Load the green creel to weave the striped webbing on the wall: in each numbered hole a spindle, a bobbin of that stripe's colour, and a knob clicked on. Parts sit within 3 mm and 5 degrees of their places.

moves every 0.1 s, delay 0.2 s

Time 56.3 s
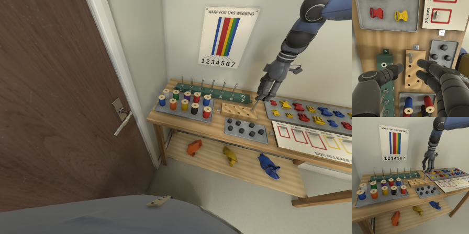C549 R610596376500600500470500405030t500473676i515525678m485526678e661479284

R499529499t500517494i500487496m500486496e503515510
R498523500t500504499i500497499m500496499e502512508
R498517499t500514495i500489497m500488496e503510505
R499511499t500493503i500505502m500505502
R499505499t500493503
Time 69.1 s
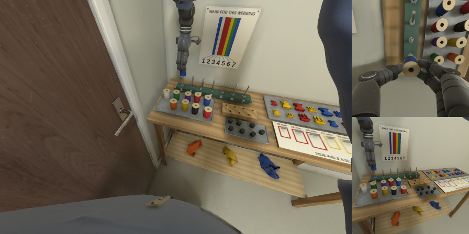C549 R513588435500600499470499405030t500473676i515526678m485525678e572483343

R499530499
R499526498
R499520498
R499512499
R499507499e497506503
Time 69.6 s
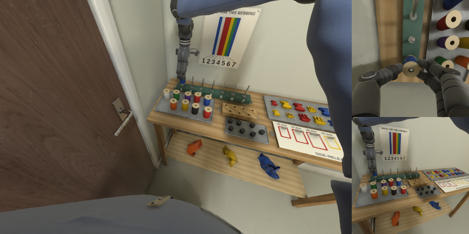C549 R513603435500600498470498405030t500473676i515526678m485525678e574491346

R499503499e497503502
Re497503502
hold
hold
R499499499t500512496i500490497m500490497
R499498499t500499500i500499500m500499500
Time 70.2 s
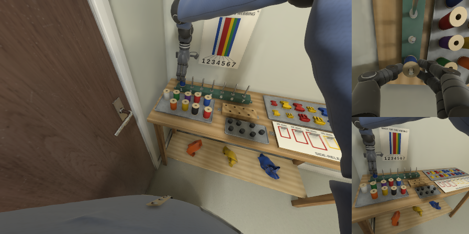C549 R513606435500600499470499405030t500473676i515526678m485525678e575493347

Rt500499500i500501500m500501500
Rt500498500i500503500m500503500
Rt500498500i500504500m500504500
R499496499t500492500i500509500m500510500
R499486499t500491500i500510500m500511500
R498476499t500494500i500507500m500508500
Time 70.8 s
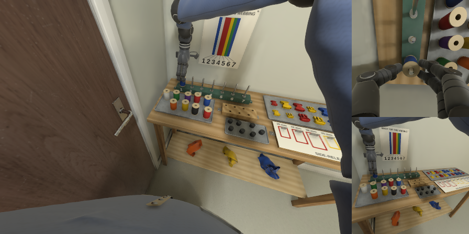C549 R513605435500600499470499405038t500469676i515529678m485529678e575492347

R494474495
R488478489
R479488480
R472496473t500499500
R467504468
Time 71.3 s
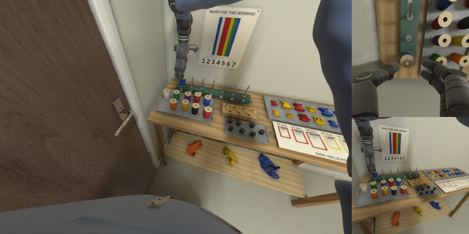C549 R510595432500600499470499405054t500462676i515537678m485538678e574487345

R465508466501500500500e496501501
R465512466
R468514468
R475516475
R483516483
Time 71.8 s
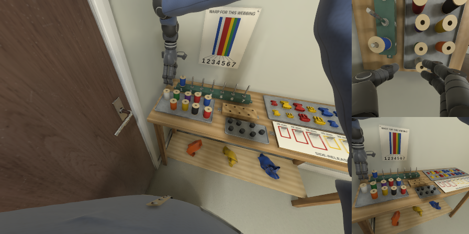C549 R493599415500600500470500405054t500461676i515537678m485538678e574485344

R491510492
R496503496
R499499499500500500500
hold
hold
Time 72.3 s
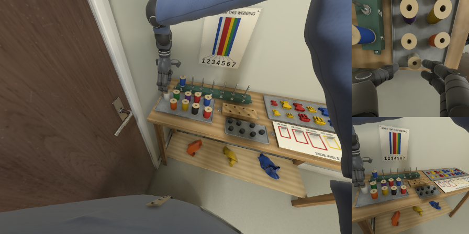C549 R487605409500600500470500405054t500461676i515537678m485538678e572489346

R499499499
R499497495
R499493488
R498492480
R498495471
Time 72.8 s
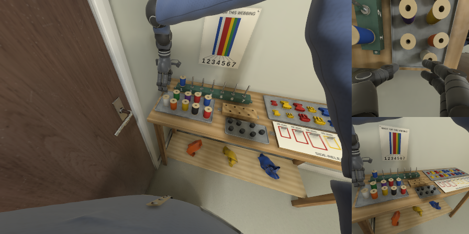C549 R487604408500600500470500405054t500461676i515537678m485538678e572489346

R498500469e510497497
R498505474
R498505484
hold
R499500499
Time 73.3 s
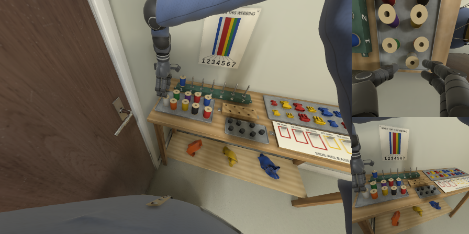C549 R486604395500600501470501405054t500461676i515537678m485538678e578486344

hold
hold
R499508499t500504500i500495500m500495500
R499516500500501500500
R499519500t500504500m500495500
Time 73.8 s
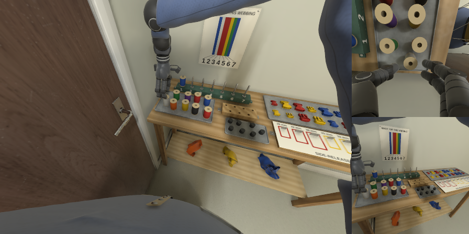C549 R486605395500600500470500405054t500461676i515537678m485538678e578487344

R499516500t500504500i500495500m500495500
R499512499t500504500i500495500m500495500
R499508499t500504500m500495500
Rt500504500i500495500m500495500
Rt500504500i500495500m500495500
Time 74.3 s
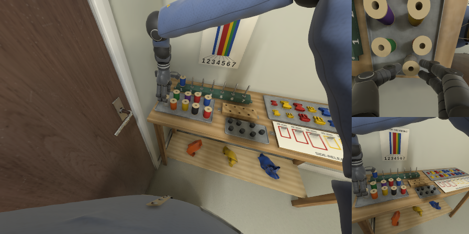C549 R486614395500600500469500405040t500467676i515530678m485530678e578492347

Rt500504500m500495500
R499499499t500499500i500501500m500495500
Rt500504499i500497499m500497499
R499497499t500513496i500489497m500491497
R499484499t500519494i500486496m500488496
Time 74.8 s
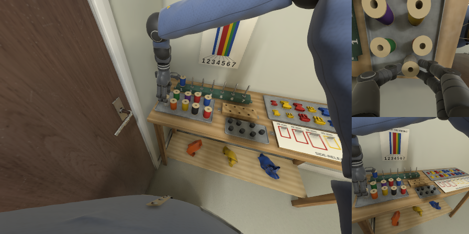C549 R486614395500600500469500405035t500469677i515527678m485525679e578493347

R501469501m500488496
R507460506i500487496m500487496e501476489
R515459512t500518494i500485495m500486495
R524463520t500520493i500484495m500484495
R532470526t500522492i500482494m500482494
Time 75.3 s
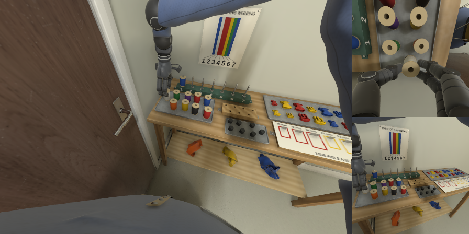C549 R488602397500600500469500405031t500472676i515526678m485524678e579487344

R538476531t500523491i500481494m500482493
R539480533
R539483533
R540485532e504495496
R540486532500500500500e500494497
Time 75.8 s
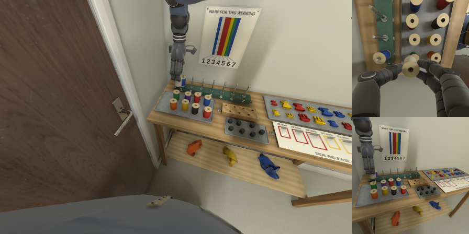C549 R507588412499600500469499405030t500472676i515525678m485524678e586479339

R538487531e492489496
R532490527e490491497
R523494520
R513498511t500521492i500483494m500484494
Rt500516495i500487496m500488496
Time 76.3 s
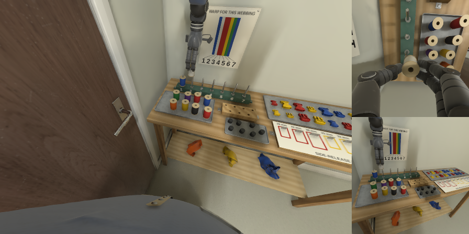C549 R527582428499600499469498405030t500472676i515525678m485524678e586474336

R499499499
hold
hold
hold
R498503499500500499500
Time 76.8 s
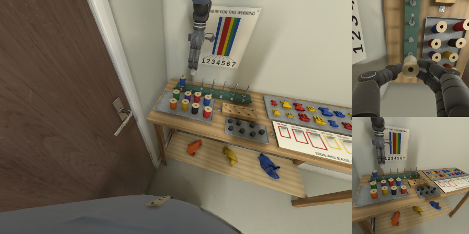C549 R529582430499600499469499405031t500471676i515525678m485524678e586474336

R497507498500500498500
R497508498
R498506499
R499506499
R499509499
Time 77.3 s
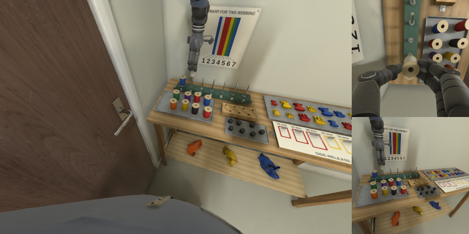C549 R529585430501600499469500405031t500471676i515525678m485524678e585475336

R499516499
R499522499
R499527499
R499529499
R499527499
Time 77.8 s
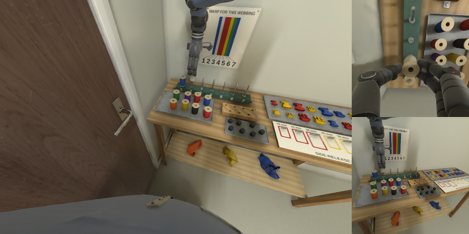C549 R529594430501600499469499405031t500471676i515525678m485524678e586479339

R498520499
R498513498
R499507498
R499502499
hold
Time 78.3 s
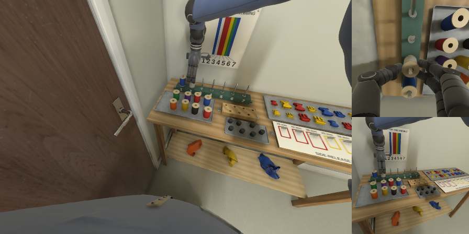C549 R529606429501600499469499405031t500471676i515525678m485524678e588487342

Rt500518494i500486496m500487496
hold
Rt500514496i500489497m500490497
R499499499t500505499i500496499m500497499
Rt500499500i500501500m500501500
Rt500498500i500502500m500502500
Rt500497500i500503500m500503500
Rt500496500i500504500m500504500
R499496499t500490500i500511500m500512500
R499484499t500493500i500509500m500510500e495492498
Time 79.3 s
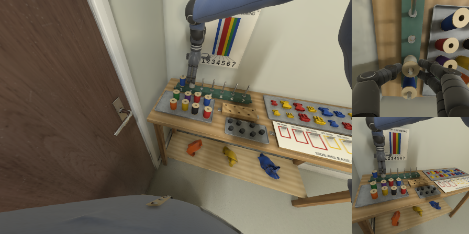C549 R529606430501600499469499405036t500469676i515528678m485526678e588487342

R499472498t500496500i500506500e495485494
R500470491
R502477481
R506489468
R509500457
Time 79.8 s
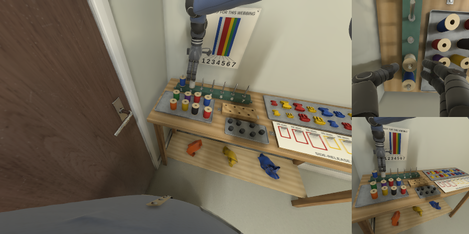C549 R529597428501600499469500405054t500461677i515537678m485537678e589482339

R509509451500500501500e538498485
R509515453
R506520463
R503522477
R500515489499499500500
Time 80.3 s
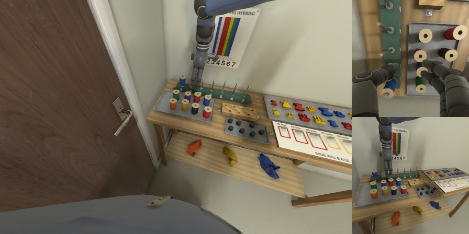C549 R533598407500600501469501405054t500461677i515537678m485537678e606478331

hold
hold
hold
hold
hold
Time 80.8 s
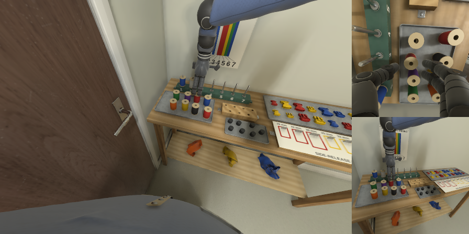C549 R534605401500600500470500405054t500461677i515537678m485537678e610481331

hold
R499499499
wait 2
R499507499t500505500i500495500m500495500
R499516499
R499519499t500505500i500495500m500495500
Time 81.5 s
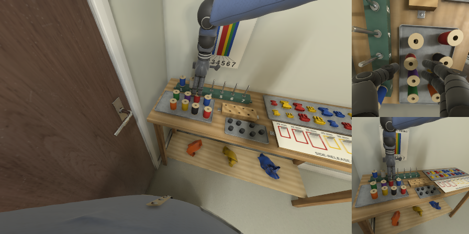C549 R535605401500600500470500405054t500461677i515537678m485537678e611481331

R499515500t500505500i500495500m500495500
R499511499t500505500i500495500m500495500
R499508499t500505500i500495500m500495500e499505503
Rt500505500i500495500m500495500
Rt500500501i500495500m500495500
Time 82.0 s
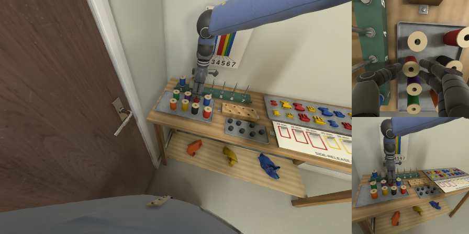C549 R535614401500600500470500405038t500469677i515529678m485529678e611486333

Rt500501500i500499500m500499500
Rt500510497i500494498m500493498
Rt500520493i500488496m500487496
R499497499t500525490i500482494m500482494
R499483499i500482494
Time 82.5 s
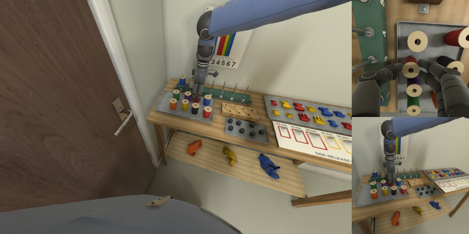C549 R535614401500600500470500405033t500472677i515526678m485527678e611486334

R499466501t500523491i500480493m500480493
R502453508
R506449516e491476490
R510452526e485478493
R513457534
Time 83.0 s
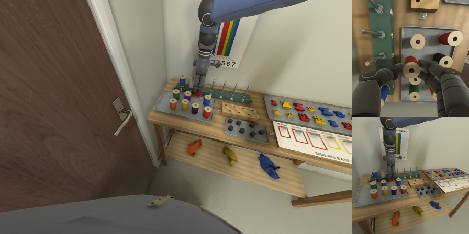C549 R536600403500600500470500405030t500474676i515526678m485526678e610480330

R515464538
R515472538
R512487529
R506499518500500499500
R503504508
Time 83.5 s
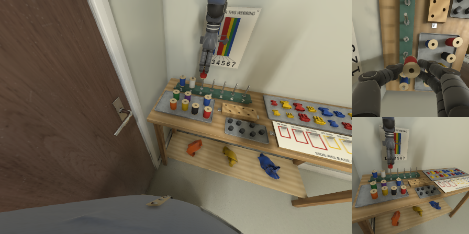C549 R544581421499600499470499405030t500473676i515526678m485526678e602471328

hold
hold
hold
hold
hold
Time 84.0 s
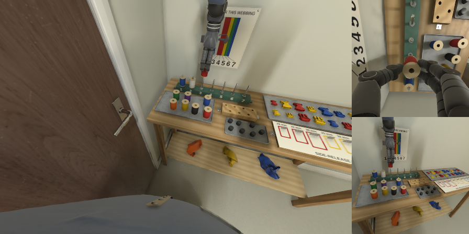C549 R545582425500600499470499405030t500474676i515526678m485526678e599473330

R498499499
hold
R498499499
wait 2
R499502500499500501500
R500506500
R500507500
R499506500
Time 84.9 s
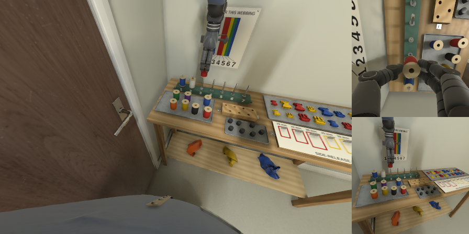C549 R545583425500600499470499405030t500474676i515526678m485526678e599473331

R499506499500500500500
R499508499
R499515499
R498523499e501513508
R498529499
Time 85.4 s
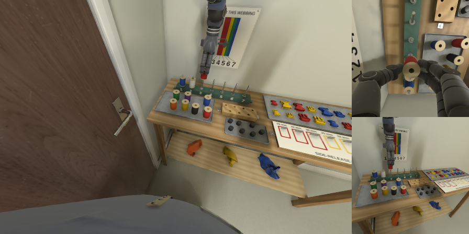C549 R545587425499600498470498405030t500474676i515526678m485526678e600476332

R499529499
R499526498
R499520499
R499512499
R499507499
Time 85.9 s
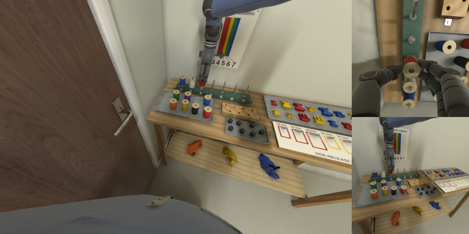C549 R545602425499600498470498405030t500473676i515526678m485526678e602483336

R499502499
hold
hold
hold
Rt500517494i500485495m500485495
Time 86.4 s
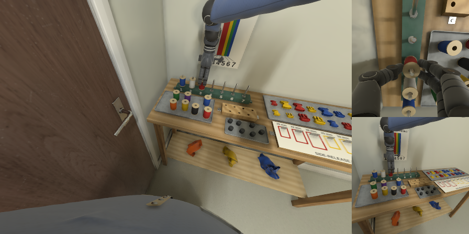C549 R545606425499600498470498405030t500473676i515526678m485526678e603486337

R499498499t500506499i500495499m500495499
Rt500499500i500501500m500501500
Rt500498500i500502500m500502500
Rt500497500i500503500m500503500
R499496500t500496500i500504500m500504500
R499484499t500490500i500510500m500510500
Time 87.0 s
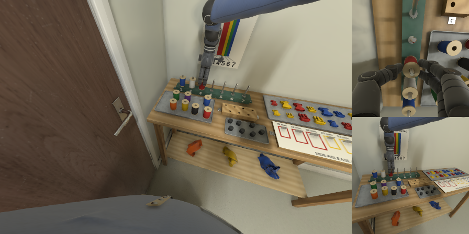C549 R545606425499600498470498405035t500471676i515528678m485529678e603486337

R498472498t500492500i500508500m500508500
R498470490
R499476479e507484488
R499485465e518486484
R498494453e527491482
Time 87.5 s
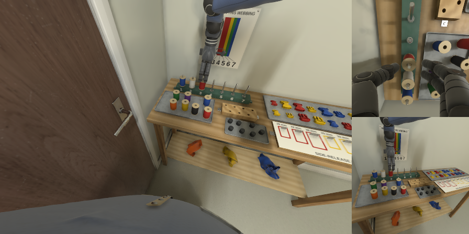C549 R545596422499600498470498405053t500462676i515537678m485538678e603481334

R498503447500500500500e531496482
R499508446
R498510446
R498511446500500499500
R498513447e523503487
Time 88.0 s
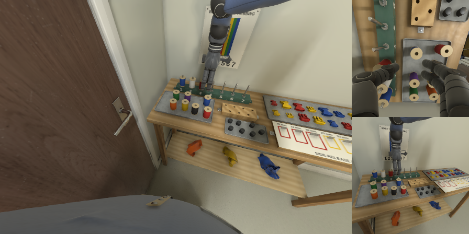C549 R545596397499600500470499405054t500461676i515537678m485538678e617475324

R498514448e521503488
R498513456e518505491
R498512466e514507495
R499508481e508506498
hold
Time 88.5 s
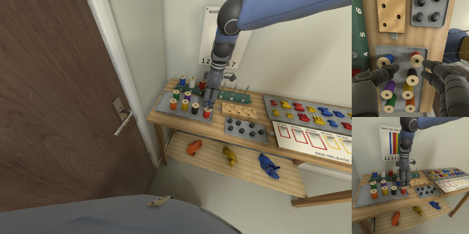C549 R545603372500600501470501405054t500461676i515538678m485538678e629476317

hold
R498499499500500500500
hold
hold
hold
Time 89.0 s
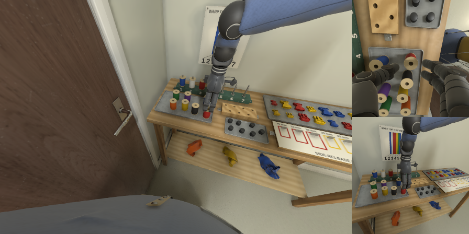C549 R545605369500600500470500405054t500461676i515538678m485538678e630477316

hold
R499507499t500505500i500495500m500495500
R499516499
R499519499t500505500i500495500m500495500
R499516500t500505500i500495500m500495500
R499511499t500505500i500495500m500495500
